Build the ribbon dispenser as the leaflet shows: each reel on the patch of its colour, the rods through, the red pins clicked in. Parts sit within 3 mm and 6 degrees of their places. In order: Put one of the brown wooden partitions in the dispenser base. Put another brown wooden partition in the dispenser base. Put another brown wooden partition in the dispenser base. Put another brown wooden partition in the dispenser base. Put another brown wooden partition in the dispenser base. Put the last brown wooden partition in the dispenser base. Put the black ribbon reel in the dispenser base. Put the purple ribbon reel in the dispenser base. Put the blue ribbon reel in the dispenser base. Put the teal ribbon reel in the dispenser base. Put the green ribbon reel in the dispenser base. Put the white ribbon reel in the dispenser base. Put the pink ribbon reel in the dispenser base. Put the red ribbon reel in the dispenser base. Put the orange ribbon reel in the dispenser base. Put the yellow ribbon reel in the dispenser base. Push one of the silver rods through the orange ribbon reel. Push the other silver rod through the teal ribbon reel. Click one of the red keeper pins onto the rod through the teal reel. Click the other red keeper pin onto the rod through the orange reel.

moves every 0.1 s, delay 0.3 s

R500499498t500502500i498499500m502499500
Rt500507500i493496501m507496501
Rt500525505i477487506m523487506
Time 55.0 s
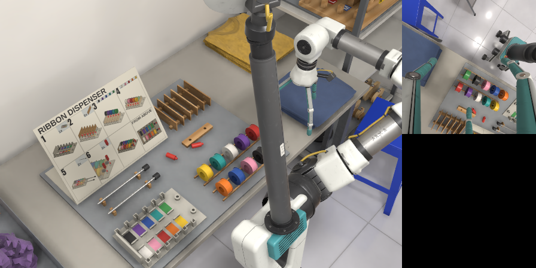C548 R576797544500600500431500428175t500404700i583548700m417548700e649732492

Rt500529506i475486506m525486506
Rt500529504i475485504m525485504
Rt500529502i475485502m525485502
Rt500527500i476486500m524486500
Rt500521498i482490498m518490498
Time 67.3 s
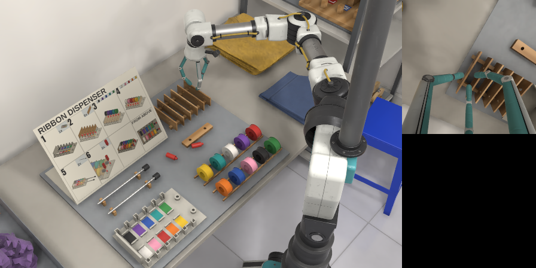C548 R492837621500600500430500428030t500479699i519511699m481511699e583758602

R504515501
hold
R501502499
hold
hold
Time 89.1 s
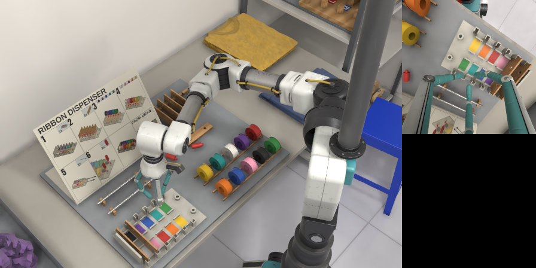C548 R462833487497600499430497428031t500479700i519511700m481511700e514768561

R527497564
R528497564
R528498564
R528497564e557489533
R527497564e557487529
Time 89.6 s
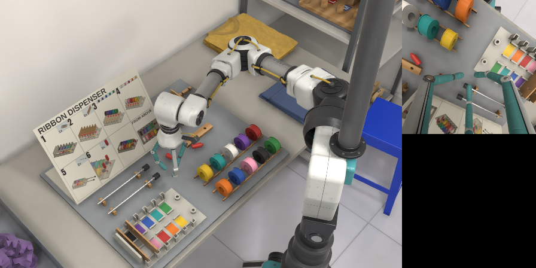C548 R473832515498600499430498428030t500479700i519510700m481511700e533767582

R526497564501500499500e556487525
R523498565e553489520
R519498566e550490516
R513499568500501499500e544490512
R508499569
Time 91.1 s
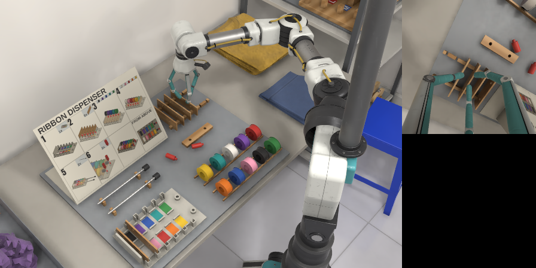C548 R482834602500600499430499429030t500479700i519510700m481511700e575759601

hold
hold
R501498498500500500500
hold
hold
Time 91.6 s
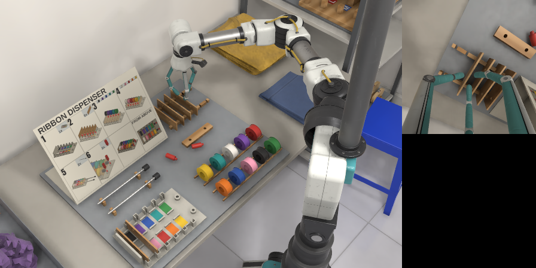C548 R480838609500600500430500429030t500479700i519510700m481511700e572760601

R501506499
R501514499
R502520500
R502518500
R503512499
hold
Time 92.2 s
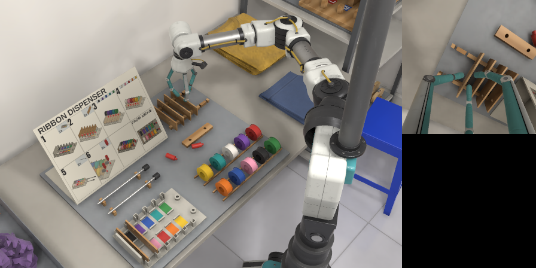C548 R480841609500600500430500429030t500479700i519510700m481511700e572760601

hold
hold
Rt500504502i495497500m506496500
Rt500505501
Rt500506500
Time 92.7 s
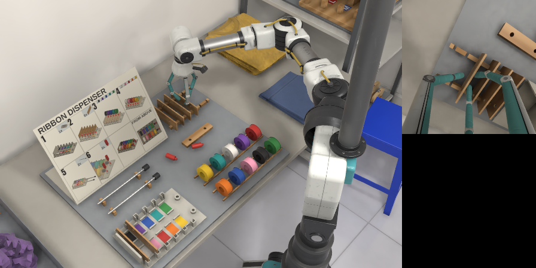C548 R481846609500600500430500429030t500479700i519510700m481511700e572762600

Rt500509499
Rt500508499
Rt500508499
Rt500505499
Rt500508497i499499499
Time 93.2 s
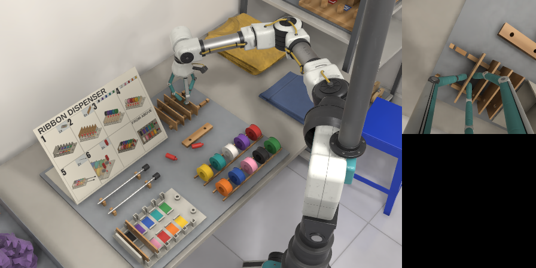C548 R481846609500600500430500429016t500489700i514508700m487508700e572762600

Rt500510496i498499499
Rt500511496i497497498m501497499
Ri497495498m501495498
Ri497492498m501492498
Rt500508497i497490498m501490498
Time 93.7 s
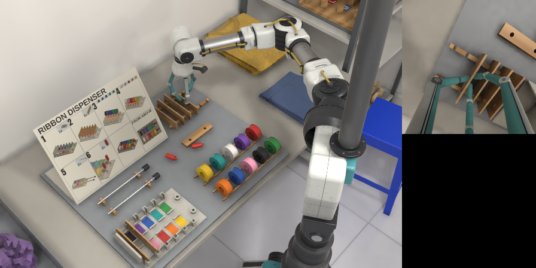C548 R481846609500600500430500429012t500496698i514510700m487510700e572762600

hold
R500491499
R500479499
R502469491
R507468476
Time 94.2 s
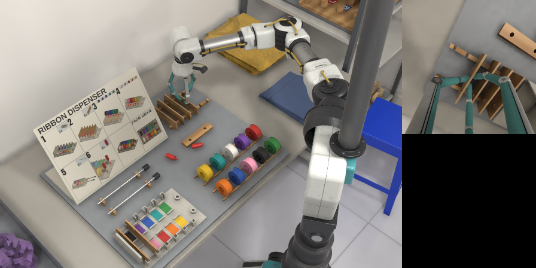C548 R481846609500600500430500429012t500495699i513508699m486508699e572762600

R512474458
R515483445
R515488437
R516492434
R515493433e501498500
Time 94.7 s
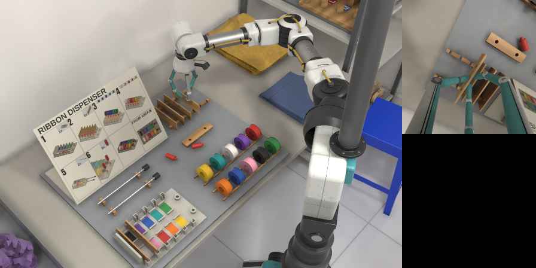C548 R483835600500600500430500429012t500495699i513508699m486508699e575759601

R512494432e494499499
R507494431e485501497
R502494430e476504495
R496494431
R492495432
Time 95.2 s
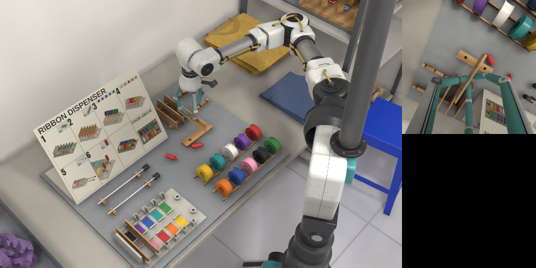C548 R489832573500600501430500429012t500495699i513508699m486508699e576759602

R487496433
R483497433
R480497433
R479498434e448506475
R479498434
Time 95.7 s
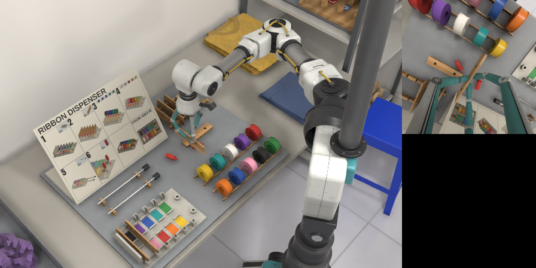C548 R486831544500600500430500429012t500495699i513508699m486508699e562761598

R479498435
R479497434
R478497435
R478497435
R478498435
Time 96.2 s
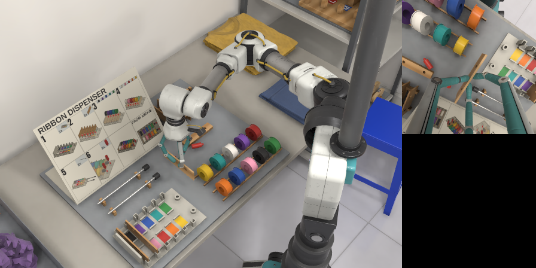C548 R477830516500600500430501429012t500495699i513508699m486508699e539765586

R479498434e458500453
R479498434
R478499435
R477501436
R478506444
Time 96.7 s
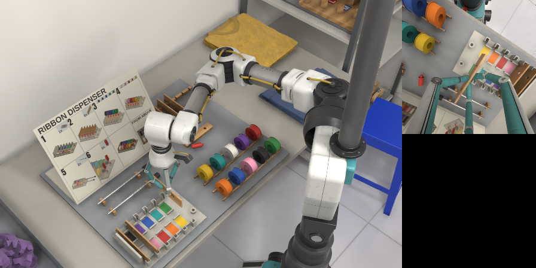C548 R467830489501600500430501429012t500495699i513508699m486508699e518767567

R480513456
R485515472
R492510486
hold
hold
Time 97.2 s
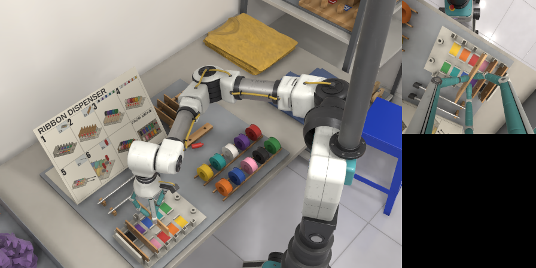C548 R458833465501600500430501429012t500495699i513508699m486508699e505767545

R501499499
hold
hold
R501502499500499500500
R502506499
R502513499500499500500
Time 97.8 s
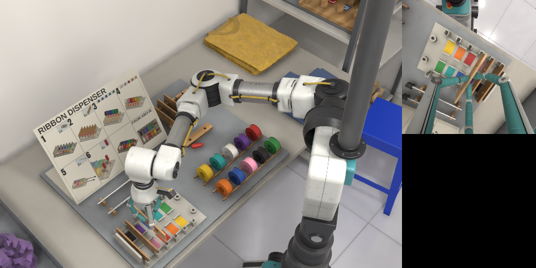C548 R456835463500600500430500429012t500495699i513508699m486508699e503769542

R501517499
R501521499
R501522499
R501516499
R500508499
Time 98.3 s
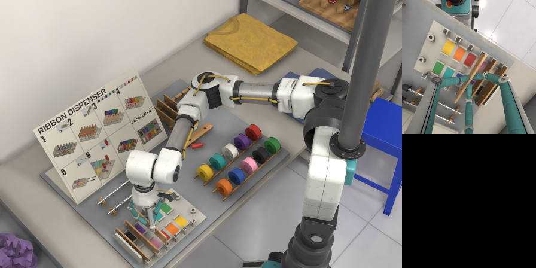C548 R457839463500600500430500428012t500495699i513508699m486508699e504771542

hold
hold
hold
Rt500501500i500499500m501500500
Ri500499500m501500500
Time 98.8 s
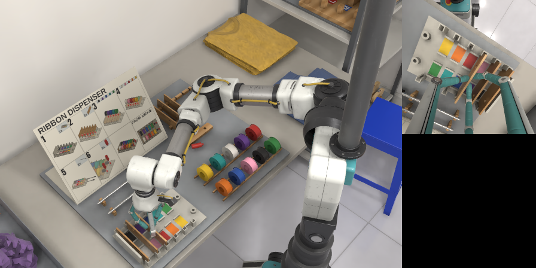C548 R457844463500600500430500428012t500495699i513508699m486508699e505774542

Rt500500499i501500500m499500500
R501497499t500499500i501500500m498500500
R501485500t500499500i502500500m497500500
R503471504t500498500i503501500m497501500e498482507
R508467521t500493500i505502500m495502500
R515472539t500487500i507503500m494503500
R521483556i504502500m496502500
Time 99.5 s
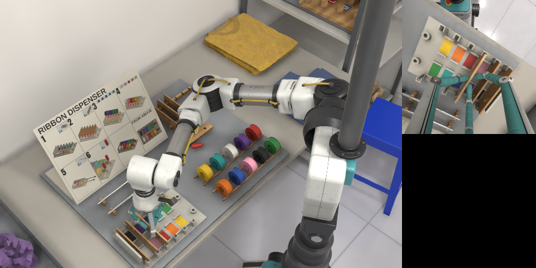C548 R457843463500600500430500428016t500493699i515510700m485509699e505774542

R524491563i501500500m499501500
R525496565i498499500m502499500
R525497564i497498500m503498500
R525497564i498499500
R525497564e546493548
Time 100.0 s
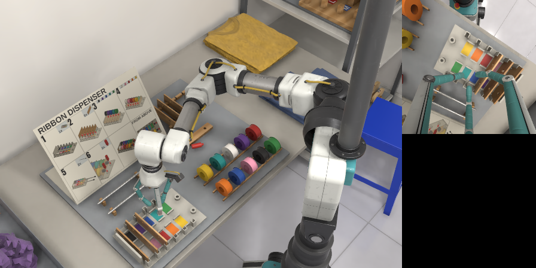C548 R462833480500600500430500428034t500479699i521512700m478512699e511768558

R525497564
R525497564
R525497564
R525497565
R525497565
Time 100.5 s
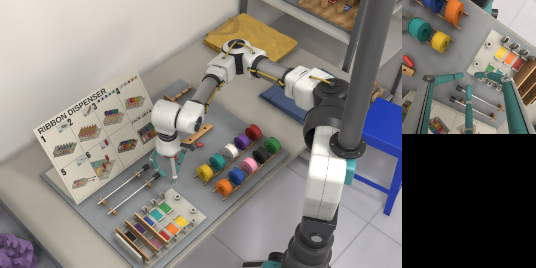C548 R473833508500600499430499428030t500479699i519511700m481510699e530767579

R525497565
R522497565e556487524
R519497565
R513498567501501500500
R506499567
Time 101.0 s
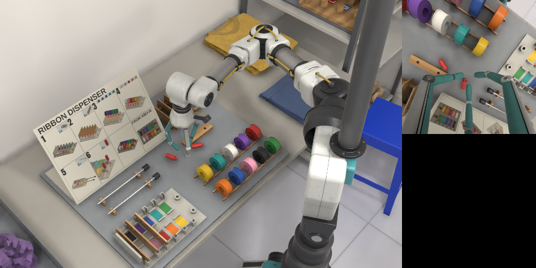C548 R483832536500600499431500428030t500479699i519511700m481510699e554764594

R498500568
R490500567
R482501566
R476502564
R473502563e485499497
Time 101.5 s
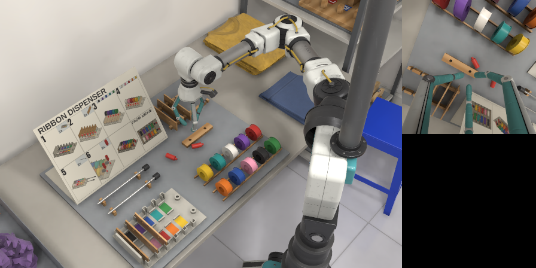C548 R488832565500600500430500429030t500479699i519511700m481510699e572759601

R472504560
R478510547
R485516532
R493514516
hold
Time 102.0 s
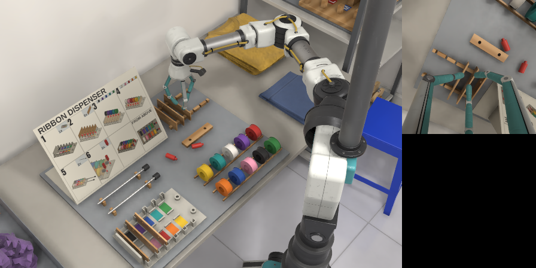C548 R478833593501600499430500429030t500479699i519511700m481510699e569759600

R500501500
R500499498
hold
hold
R501507499
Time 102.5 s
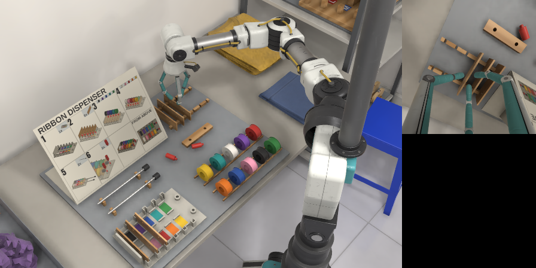C548 R474838602500600500430500429030t500479699i519511700m481510699e566761599

R501515499
R502520499
R502518500
R502511500
R502505500
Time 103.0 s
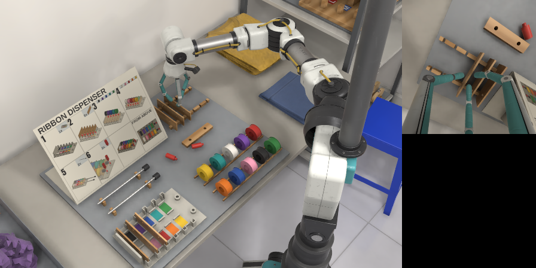C548 R473841602500600500430500429030t500479699i519511700m481510699e566762599

hold
hold
hold
Rt500504501i495497500m505497500
hold
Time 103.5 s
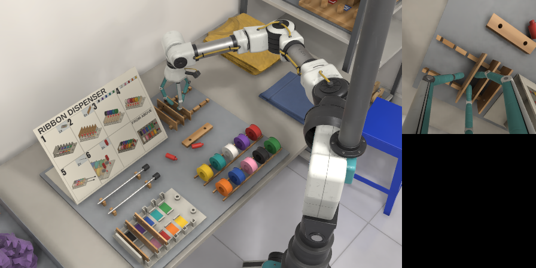C548 R474846602500600500430500429030t500479699i519511700m481510699e566763599

Rt500505501m504498500
Rt500507500
Rt500507499
Rt500508498
Rt500507499
hold
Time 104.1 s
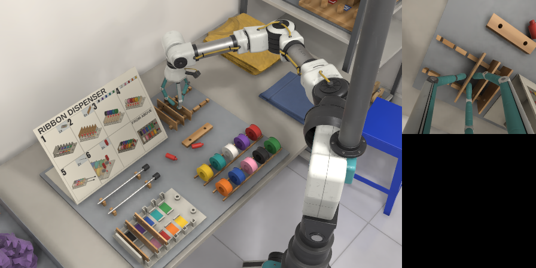C548 R474846602500600500430500429018t500486700i514508700m486508699e566763599

Rt500507499i499499500
Rt500509498i499497500m501498500
Rt500509496i498496499m501496499
Ri498494498m501494499
Rt500506497i498492498m502492499
